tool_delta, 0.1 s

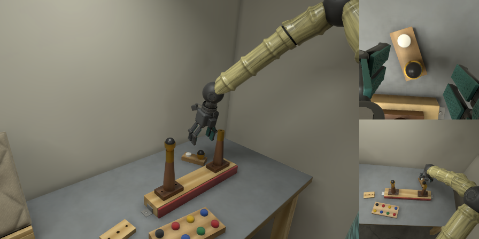R 111 458 960, -13 97 22, 86 -1 51, 85. Camera 581, 1 36 93, 100 -3 0

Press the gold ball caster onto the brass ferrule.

R500500500500500500500
